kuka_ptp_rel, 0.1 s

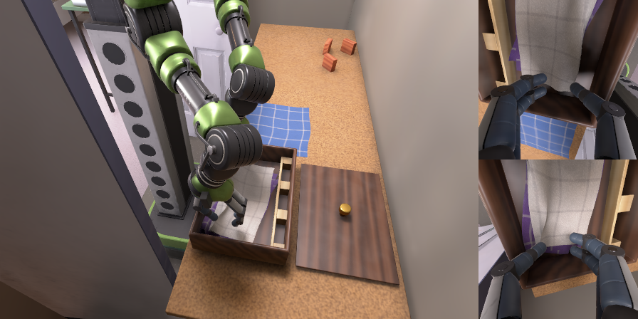R joints 47 -13 95 -21 -101 -49, 251 -433 883, 20 0 -98, 98 1 20, 36, tips 0 -27 145, 12 26 147, -12 26 147. L joints -67 23 51 26 -86 63, 250 -244 882, 20 0 -98, -98 -1 -20, 36, tips 0 27 145, 12 -26 146, -12 -26 147. Torso joints 833. Base. Camera 354 -759 1451, -14 66 -74, 98 20 0

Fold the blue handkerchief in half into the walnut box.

R: PTP_REL {A1 0.16, A2 -0.32, A3 0.76, A4 0.45, A5 0.21, A6 -0.18}
R: GRIP(35.9)
L: PTP_REL {A1 -0.12, A2 -0.32, A3 1.12, A4 -0.70, A5 -0.49, A6 0.58}
L: GRIP(36.1)
